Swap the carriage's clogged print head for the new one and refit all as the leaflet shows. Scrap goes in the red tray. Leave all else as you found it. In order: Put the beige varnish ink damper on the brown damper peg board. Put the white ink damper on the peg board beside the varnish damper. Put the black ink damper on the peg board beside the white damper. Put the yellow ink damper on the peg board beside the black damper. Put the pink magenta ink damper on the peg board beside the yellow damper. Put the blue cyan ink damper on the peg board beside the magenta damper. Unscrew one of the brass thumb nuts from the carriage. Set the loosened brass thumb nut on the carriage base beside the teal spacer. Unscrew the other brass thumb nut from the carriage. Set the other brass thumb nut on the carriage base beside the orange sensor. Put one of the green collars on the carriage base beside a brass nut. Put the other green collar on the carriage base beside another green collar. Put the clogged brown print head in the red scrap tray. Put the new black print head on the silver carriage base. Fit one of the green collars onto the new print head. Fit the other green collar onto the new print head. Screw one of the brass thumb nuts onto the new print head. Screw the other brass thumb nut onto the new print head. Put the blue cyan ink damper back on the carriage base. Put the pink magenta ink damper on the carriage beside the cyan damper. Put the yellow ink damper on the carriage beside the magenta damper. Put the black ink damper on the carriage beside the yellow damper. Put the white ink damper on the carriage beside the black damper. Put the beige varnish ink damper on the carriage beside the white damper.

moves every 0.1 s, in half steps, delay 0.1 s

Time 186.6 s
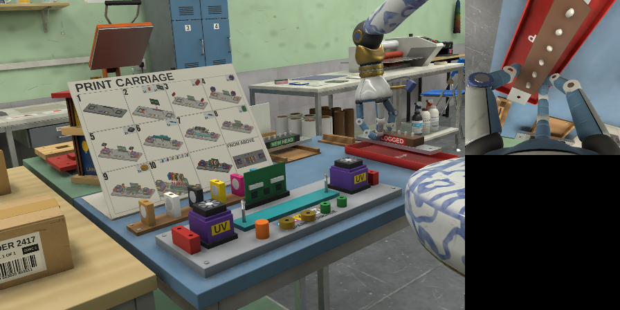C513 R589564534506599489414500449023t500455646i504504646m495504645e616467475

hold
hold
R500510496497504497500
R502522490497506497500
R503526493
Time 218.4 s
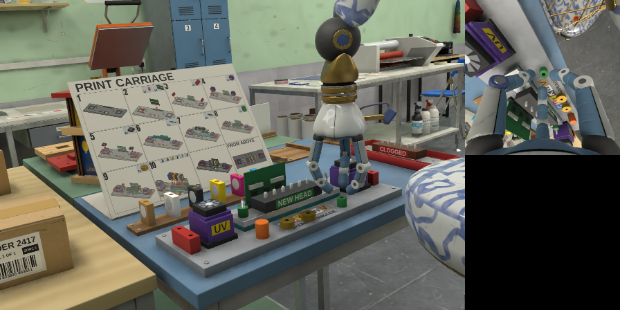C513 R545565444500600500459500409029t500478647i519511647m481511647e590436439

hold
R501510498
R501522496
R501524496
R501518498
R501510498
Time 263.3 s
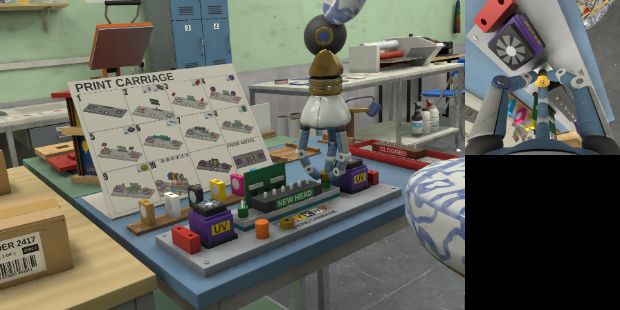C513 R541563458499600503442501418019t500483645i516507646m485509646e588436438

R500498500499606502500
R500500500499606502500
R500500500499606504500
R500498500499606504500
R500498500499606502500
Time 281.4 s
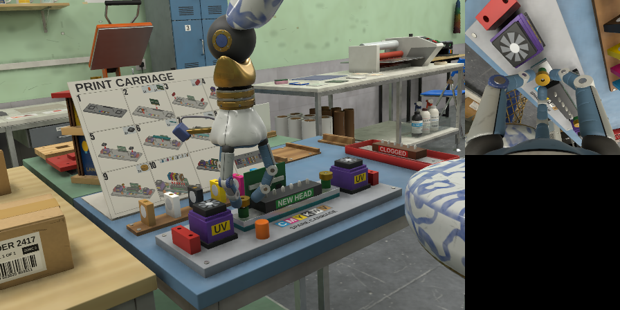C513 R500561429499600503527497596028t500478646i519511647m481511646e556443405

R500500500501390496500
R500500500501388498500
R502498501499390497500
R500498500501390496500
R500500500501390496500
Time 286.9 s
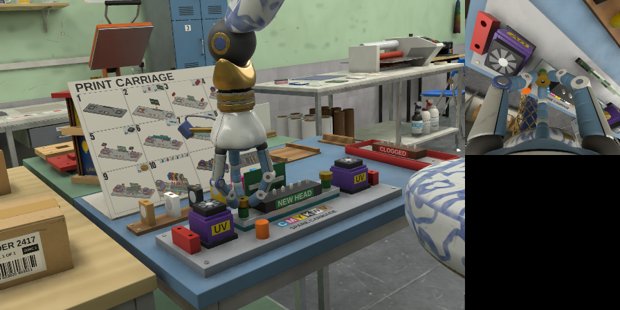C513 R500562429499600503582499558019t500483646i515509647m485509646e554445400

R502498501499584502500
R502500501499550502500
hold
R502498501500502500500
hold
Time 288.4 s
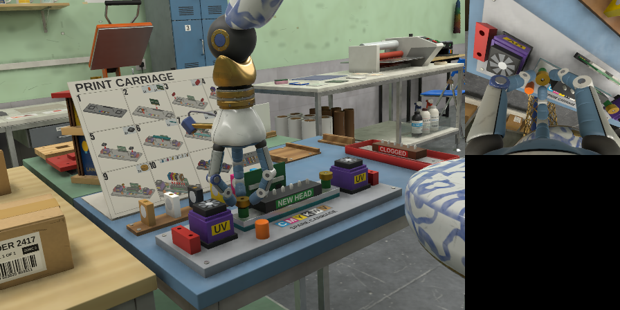C513 R500561429499600503570498571028t500479646i519510647m481511646e554444400

R500498500500390496500t500499500
R500498500499390497500
R500500500499388497500t500499500
R500500500501390496500
R500500500501390496500
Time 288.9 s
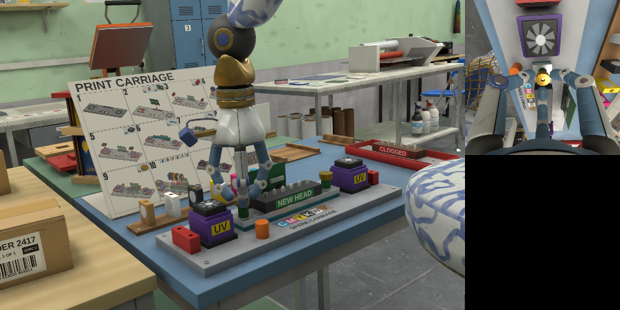C513 R500561429499600503486497599029t500478646i520511646m481511646e556443407

R500500500501390498500
R500500500499392497500
R502498501500392496500
R500498500501390496500
R500500500501390498500e505500521
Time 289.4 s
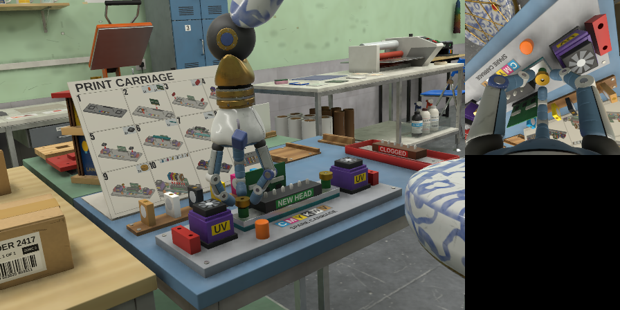C513 R500561429499600503408498540030t500477646i520511646m481511646e558443415

R500500500501390498500
R500500500501390496500
R500500500501390496500
R500500500501390496500
R500498500501390498500
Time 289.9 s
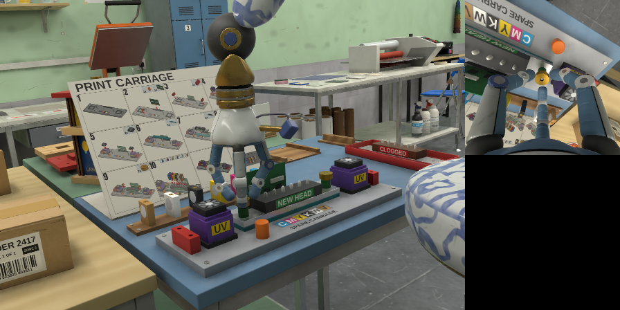C513 R500561429499600503425501434030t500477646i520511646m481511646e560443423

R500498500501390498500
R502500501501390496500
R500500500501388496500
R500500500501388498500
R500500500501390498500
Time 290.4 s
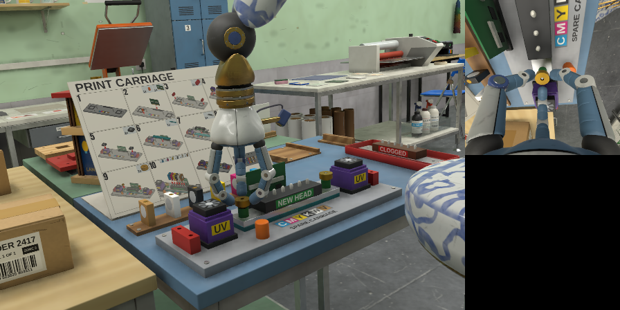C513 R500561429499600503507503400030t500477646i520511646m481511646e561445430

R500500500501392496500
R500504500501402496500
R500508500501418498500
R500506500500450500500
R500502500
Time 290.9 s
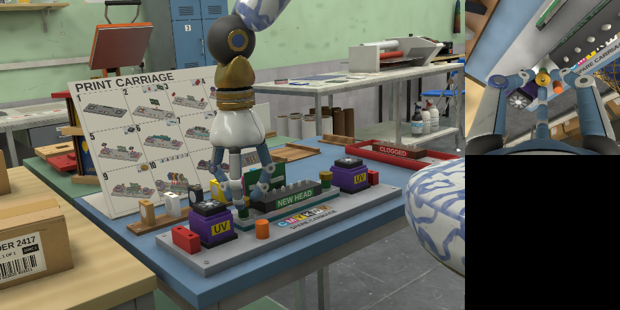C513 R500562429499600503582503443030t500477646i520511646m481511646e562448439

hold
hold
R500500500500504500500t500503500i498499500m502499500
Rt500505500i496498500m504498500
R500500500500506500500m504498500
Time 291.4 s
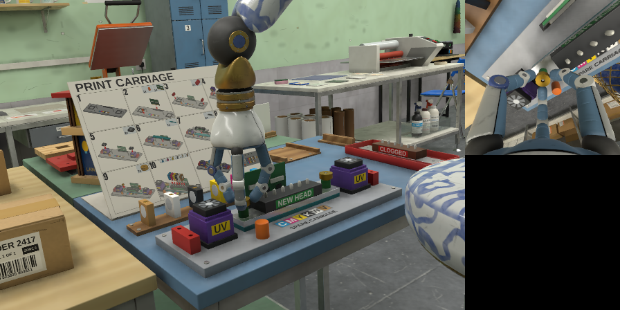C513 R500562429499600503582503443027t500479646i519511646m481511646e562448439

R500500500500512500500t500505500i496498500m504498500
R500500500500538500500t500499500i500501500m504497500
R500500500499568502500t500503499i496498499m503498499
R501500498499592504500t500508496i489494495m509494495
R502500501499604502500t500514494i482490491m514491491
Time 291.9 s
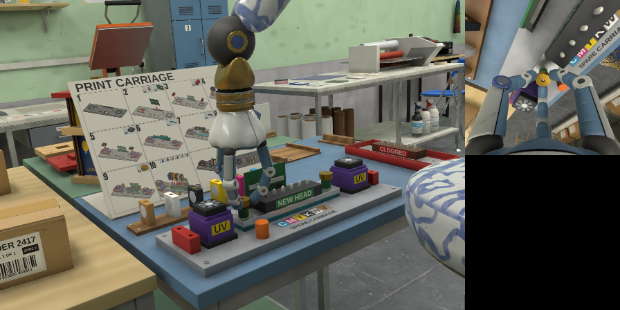C513 R500562429499600503556503417022t500481647i518510647m485509647e562447437

R502500501497608501500t500515492i482490489m516491490
R500498500499610504500t500515493i483490490
R501498498499610504500
R501498498499612502500
R501498498499610502500
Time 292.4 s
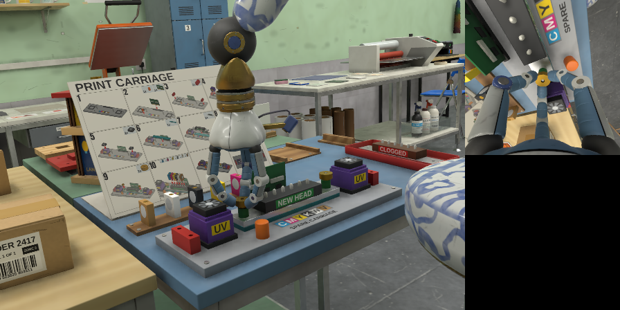C513 R500562429499600503460502408019t500482646i516509646m485507646e560445428

R501498496499610502500
R501498496499610504500
R500498496499610504500
R500498496499610504500
R500500496499610504500i485489491m517493491
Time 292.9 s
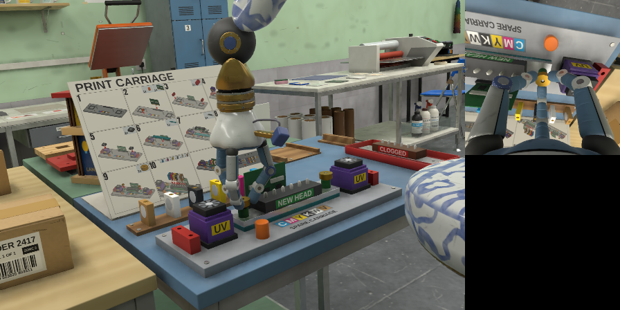C513 R500562429499600503400499497019t500482646i515509646m485507646e558443419

R500500496499612504500
R497498497499612502500
R497498497499610502500
R497500497500610504500
R497500497500608504500
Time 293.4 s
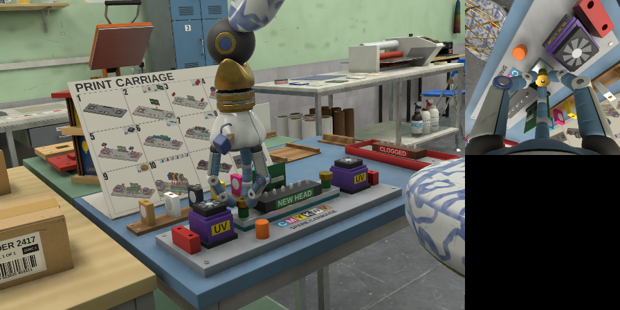C513 R500562429499600503446497584019t500483646i515509646m485508646e556443411

R497498497499610504500i485488491m518493490
R496498499499610504500
R496500499500610504500e491506460
R496500499500610504500
R496498499500612504500
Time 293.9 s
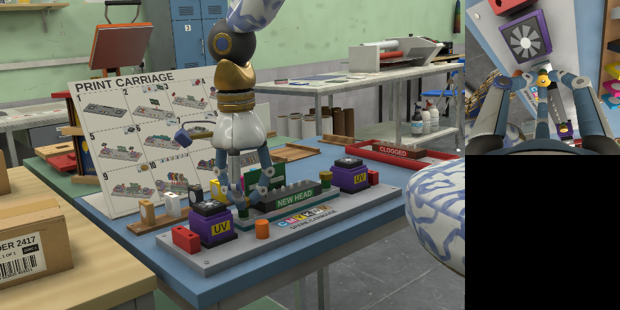C513 R500562429499600502543498590019t500484646i516510647m486509646e554444402

R496500500499610502500t500512494i483487489
R497500501499608502500
R497498501501598503500
R497498501501582503500
R497498501501550503500
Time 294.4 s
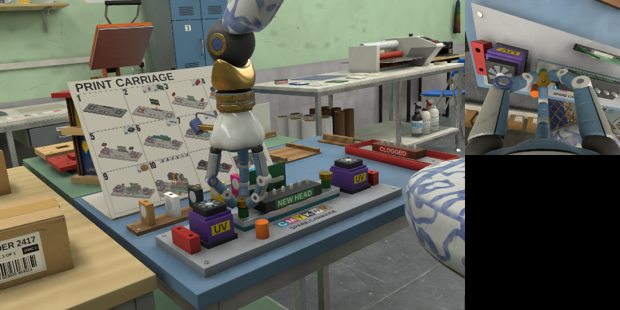C513 R500562429499600503598500520019t500484646i517509647m486509646e552447394

hold
R499498502500502500500
hold
Rt500509496i486491493m512493494
R499498502500496500500t500503499i495497498m504497498
R499498502500494500500t500499500i501500500m500501500
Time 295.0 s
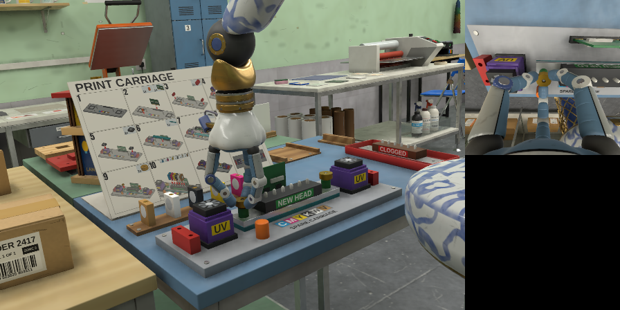C513 R500562429499600503599501511019t500484646i517509647m486510646e552447393

R499498502500494500500t500499500i501500500m499501500
R500498500500488500500t500498500i502500500m499501500
R502496501501462498500t500498499i502501499m499501499
R502494501501430498500t500497499i503501499m498501499
R500494500501408498500t500498500i501501500
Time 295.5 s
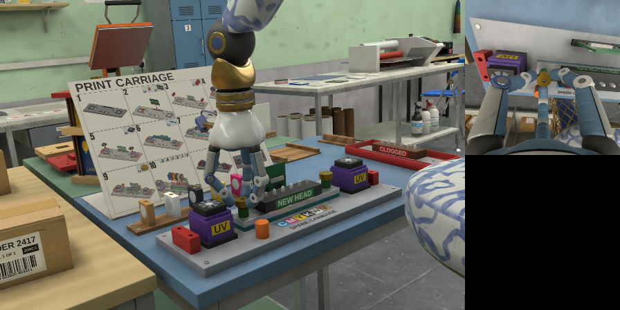C513 R500562429499600503597500525025t500481646i520511647m484511647e552446394

R500494500501396496500
R500496500501390496500t500499500m499500500
R502498501501388496500t500499501m498500501
R502500501500390496500
R500500500499390497500t500499500
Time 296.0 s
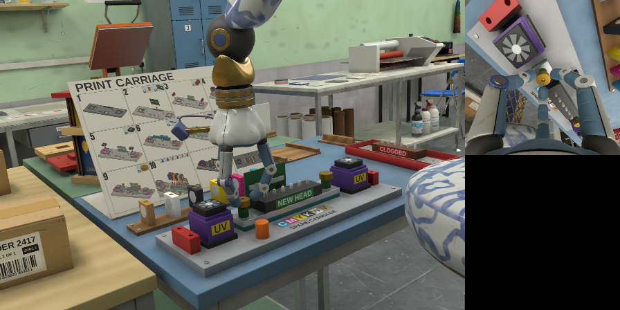C513 R500561429499600503536497593029t500478646i521512647m482512646e555444402

R499500502501390498500t500499500
R500500500501390496500
R500500500501390496500
R500498500500390496500
R502498501500390496500
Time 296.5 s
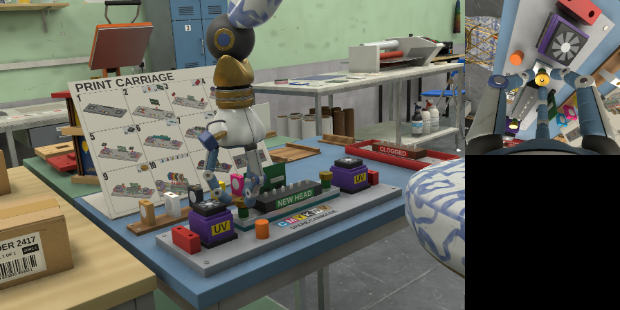C513 R500561429499600503431497573031t500477647i521512647m481512647e557443412

R500500500501390498500
R500500500501390498500i499500500
R502498501501390496500
R502500501501390496500
R500500500499390497500e504504523
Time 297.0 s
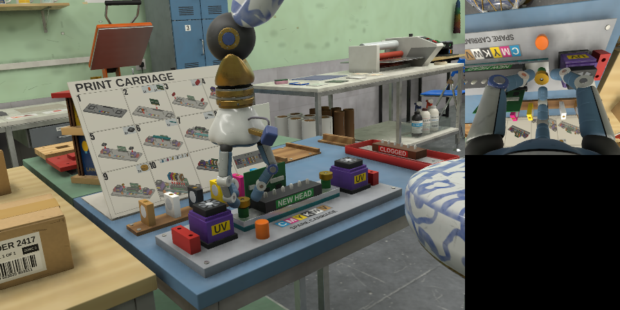C513 R500561429499600503402500479030t500477647i520512647m481512647e559443420

R500500500499390497500
R500500500501390496500
R500500500501390496500
R500500500501390498500
R500498500501390498500
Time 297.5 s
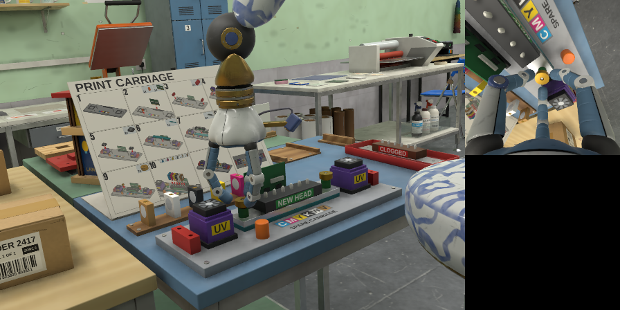C513 R500561429499600503467502406030t500477647i520512647m481512647e561444427

R500498500501390498500
R500500500501390498500
R502502501501392496500
R502506501501400498500
R500510500501418498500
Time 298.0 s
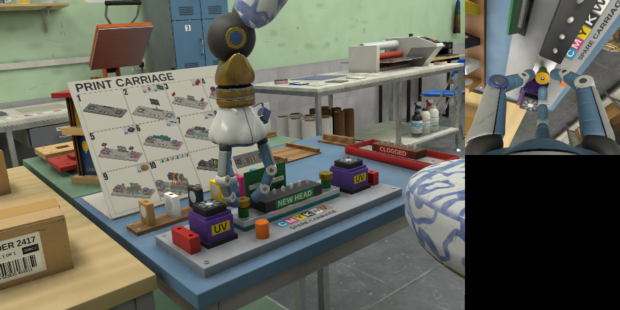C513 R500561429499600503562503422030t500477647i520512647m481512647e562447436

R500506500500452500500
R500502500500482500500
hold
hold
R500500500500504500500t500503500i497498500m503498500
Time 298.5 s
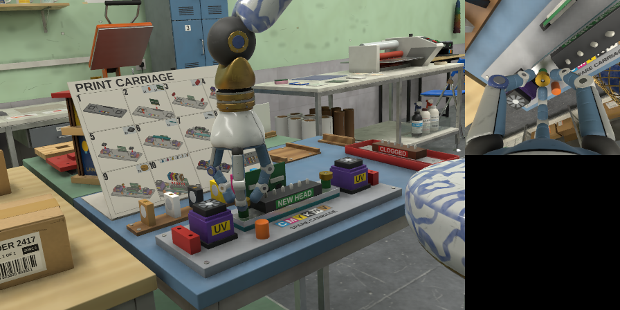C513 R500562429499600503583502444030t500477647i520512647m481512647e562448438

R500500500500506500500t500505500i495497500m504497500
R500500500500506500500t500505500i495497500m505497500
R500500500500510500500t500505500i495497500m505497500
R500500500499536502500t500501500i498499499m501499500
R500500500499568502500t500506497i491495495m507495496
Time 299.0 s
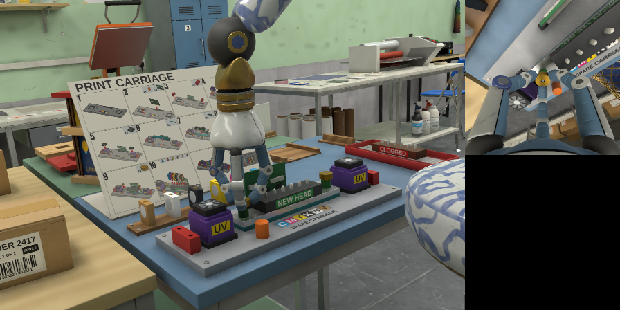C513 R500562429499600503578502437022t500481647i517509648m485510648e562448437

R500500500499592502500t500511494i484491491m513491492
R500500500499604502500t500515492i480489488m518489489
R501498498499610502500
R501498498499610502500m517491490
R501498498499610504500
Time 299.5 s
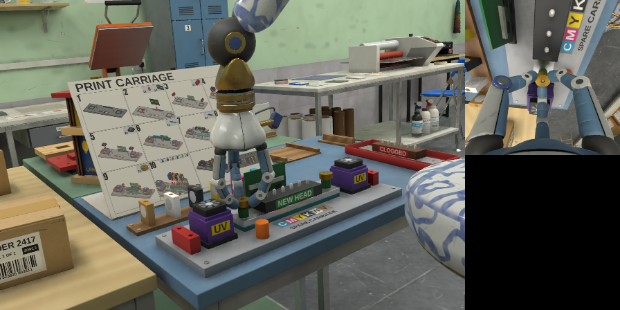C513 R500562429499600503500503400019t500482646i516509647m485507646e560445429

R501498498499610504500m517492490
R501498498499610502500
R501498498499610502500
R501498498499610502500
R501498498499612504500
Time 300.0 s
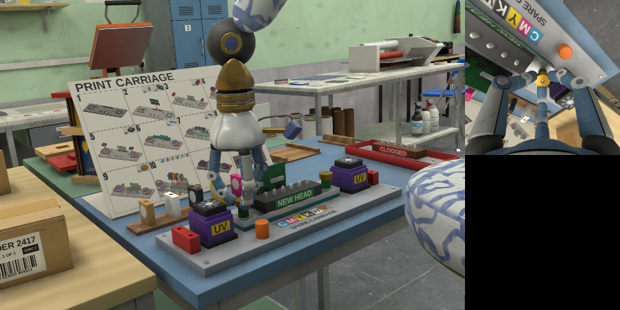C513 R500562429499600503415501448019t500482646i515509646m485508646e558444421

R499500497499612504500
R499498497499610502500i482489490m518492490
R499498497499610502500
R500500496500610504500
R499500497500610504500
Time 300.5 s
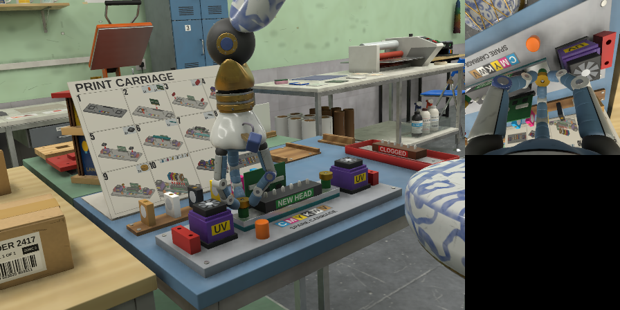C513 R500562429499600503411498546019t500482646i515509647m485508646e557443413

R499498497499612504500
R499498497499610504500
R499500497499610504500t500513494m519493489
R499500497499610502500
R498498499499612502500
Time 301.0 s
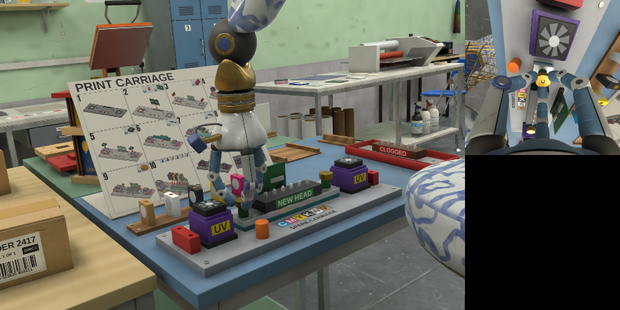C513 R500562429499600502483497599019t500483646i515509647m485508646e555444407

R498498499501610503500
R498500499500610504500e490508458
R498500499500610504500
R498498499499608504500
R500498500499600502500
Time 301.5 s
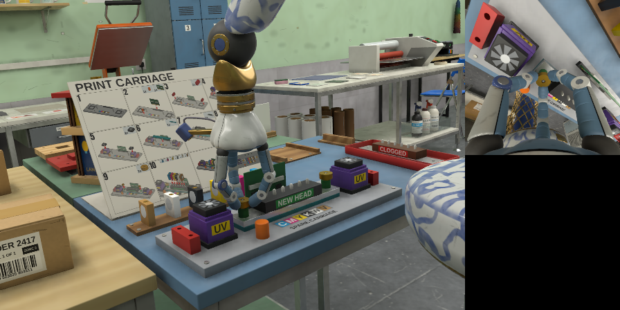C513 R500562429499600503576499565019t500483646i516509647m486509646e553446397

R500500500499584502500
R500498500499550502500
R500498500500518500500i480489488m517490490
hold
hold
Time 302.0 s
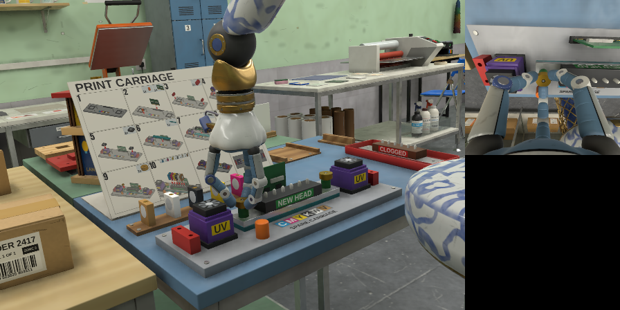C513 R500563429499600502599501511019t500483646i516509647m486509646e551448392

R500498500500496500500t500509496i485491492m513493493
Rt500503499i495497498m505498498
R500498500500494500500t500499500i501500500m500501500
R500498500500488500500t500499500i501500500m499501500
R500494500501462498500t500498500i501500500m499501500
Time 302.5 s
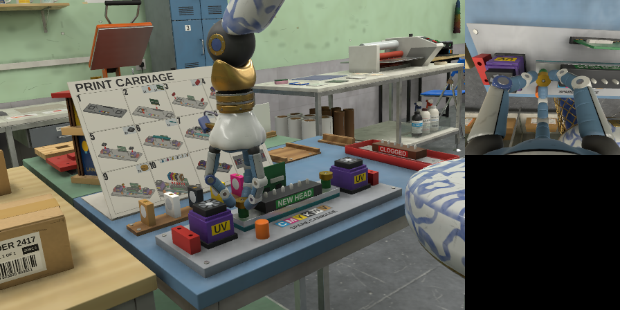C513 R500562429499600503599501514022t500482646i517510648m485510646e552447392

R502492501501432498500t500498499i502500499m499501499
R502492501501410498500t500498499i502501499m498501499
R500494500501396498500t500499500i502501499m498501499
R500496500501390496500t500499500m498501500
R500498500501390496500t500498501
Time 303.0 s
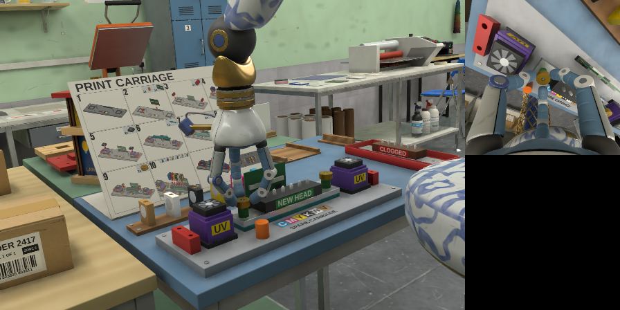C513 R500561429499600503563499578028t500479646i520511647m482511646e554444399

R500498500500390496500m499500501
R500498500500390496500i499500500m499500501
R499500502501390498500
R500500500501390498500m499500500
R502500501500390496500
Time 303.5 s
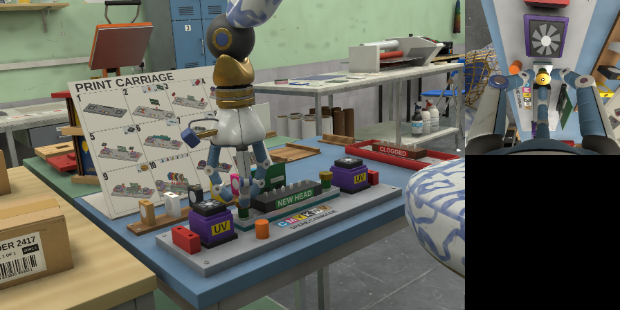C513 R500561429498600503467497594030t500478646i520512647m481512647e557443408

R502500501500388496500
R500500500501388496500
R500498500501390498500
R500498500501390498500
R500500500501392496500
